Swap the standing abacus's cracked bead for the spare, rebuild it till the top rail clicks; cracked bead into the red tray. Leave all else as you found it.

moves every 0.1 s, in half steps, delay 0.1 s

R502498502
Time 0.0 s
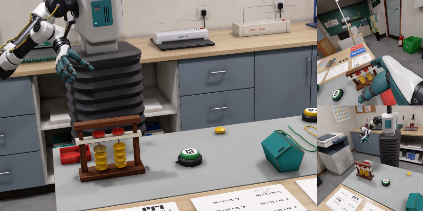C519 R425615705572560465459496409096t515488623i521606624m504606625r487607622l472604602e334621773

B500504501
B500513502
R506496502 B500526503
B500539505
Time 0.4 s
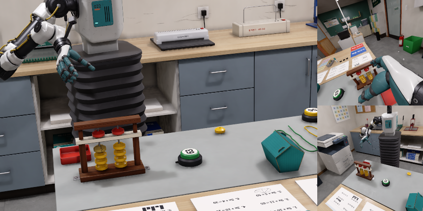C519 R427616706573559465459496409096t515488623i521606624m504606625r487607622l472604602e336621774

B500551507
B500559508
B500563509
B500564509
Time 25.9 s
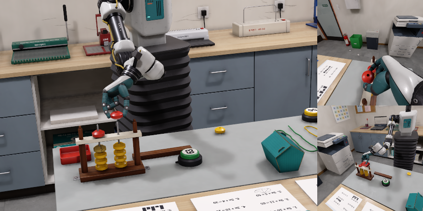C519 R456641663508580440401500487023t515521624i516572626m506545563r490542557l478541551e462626771

R486546562502466502500
R486566564502462502500
R487568552502460500500
R491564538500460500500
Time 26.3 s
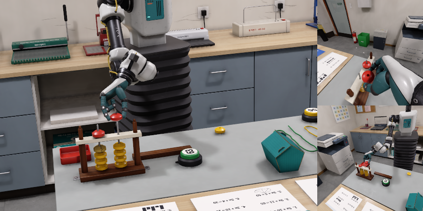C519 R455649674519581444405500467023t515521624i516572626m506545563r490542556l478542551e453638783

R493568532500458500500
R493572530502458502500
R491578530502458502500
R493578528502460500500
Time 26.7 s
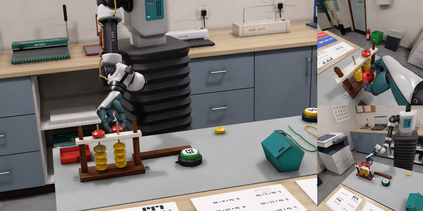C519 R453663681533581452418499442023t515521624i516572626m506545563r490542556l478542551e441645795

R493580528502460500500
R495574522500468500500
R496576516500480500500
R500566510
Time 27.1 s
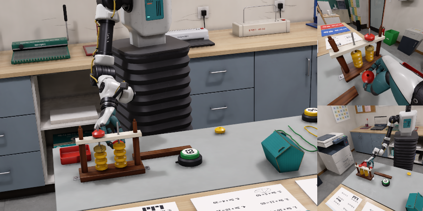C519 R452680686544582464437500423023t515521624i516572626m506545563r490542556l478542551e430647802

R502552506
R502530502t501508499i500492499
Rt501500500i500499500
Rt500498500i500502500
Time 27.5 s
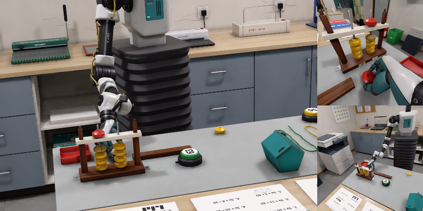C519 R452691687546582465439500420023t515521624i515572626m506545563r490542556l478542551e431647804

Rt500496500i501504500
Rt499494500i500507500m500499503r500499502l500499501
Rt500495500m500499507r500497503l501498505
Rm500498507r500499506l500499503
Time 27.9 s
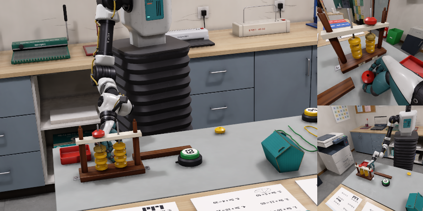C519 R452691687546582465439500421030t515516624i516577626m506544563r490542556l478542551e431647803

Rm500500506r500499504l501498503
Rm500500505r500500503l501498503
Rr500500502
Rt500501500r500500502
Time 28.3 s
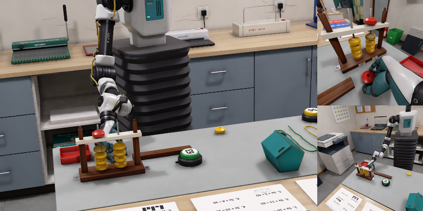C519 R452691687546582465439500421034t515513624i515580626m506543572r490540562l479539556e431647803

Rr500500502l500500502
Rr500500502
Rr500500502
Rl500501501
hold
R500498500
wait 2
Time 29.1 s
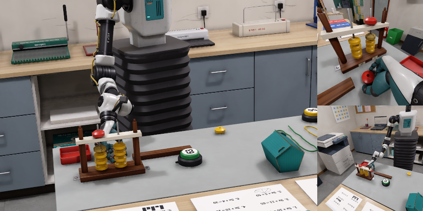C519 R452691687546582465439500421033t515514624i515580626m506543574r490540566l479539560e431647803

hold
R502474502
R500452502
R496430496500504500500
R490426490500510500500
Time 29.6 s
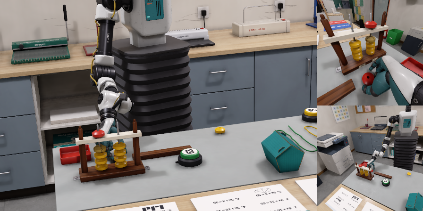C519 R452687687546582465439500421033t515514624i515580626m506543574r490540566l479539560e430647803

R486422482498522500500
R481426476498532500500
R477426473498540500500
R475424469498540500500
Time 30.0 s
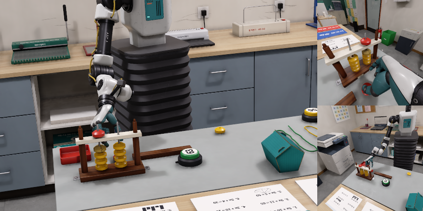C519 R449673684541581458429500430033t515514624i515580626m506543574r490540566l479539560e430646800

R473422469498542498500
R473426469498540498500
R475430469498540500500
R479438467498538500500
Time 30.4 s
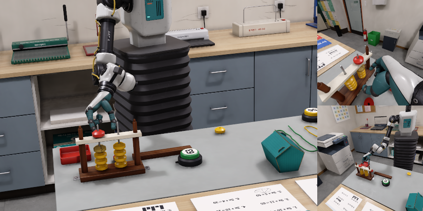C519 R443658677528580447412500452033t515514624i515580626m506543574r490540566l479539560e435642790

R487458460500530500500
R495482454500520500500
R505506454
R511522456
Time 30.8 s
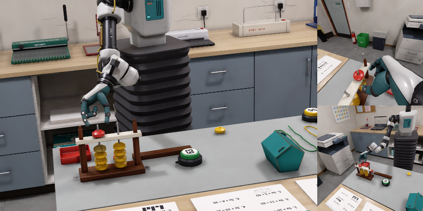C519 R439650668517580443404500472033t515514624i515580626m506543574r490540566l479539560e442636780

R511526464
R509522472
R506510484
hold
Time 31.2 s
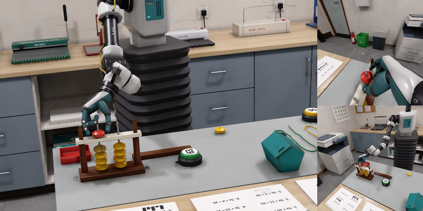C519 R440655660516580442404500473033t515514624i515580626m506543574r490540566l479539560e447631774

hold
Rt500505500i500495500
hold
Rt500505500i500495500
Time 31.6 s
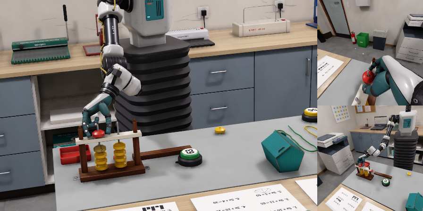C519 R440656659516580442404500473031t515515624i515579626m506543574r490540566l479539560e447630773

Rt500504500i500494500
Rt500504500i500494500
Rt500500499i500498500
Rt500506499i500493498r500500499l500500499
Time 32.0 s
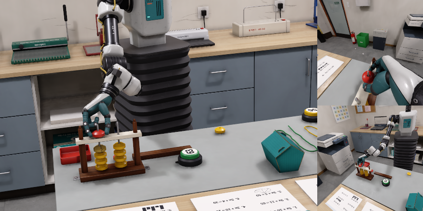C519 R440656659516580442404500473024t515519625i515573626m506543574r490540566l479539560e447630773

Rt501513498i501487497m500500497r500500497l501500497
Rt501517497i502484496
Rm500500497r500500497l501500497
Rt501517496i502484496m500500497r500500497
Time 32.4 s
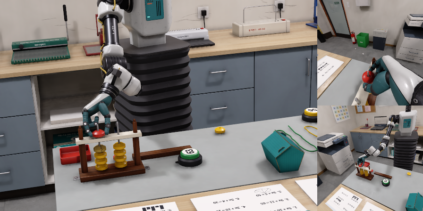C519 R440656659516580442404500473022t515520624i515572625m506543571r490540563l479539557e447630773

Rm500500497l500500498
Rm500500497r500500497l500500498
hold
R502486504t501516497m500500497r500501497l500501498
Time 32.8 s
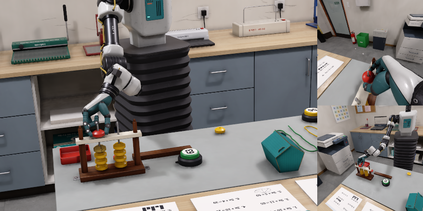C519 R440656659516580442404500473022t515521624i515572625m506543567r491540560l479539554e447630773

R502468502
R502448502
R502436502m500501498r499501499l500501498
R502438504
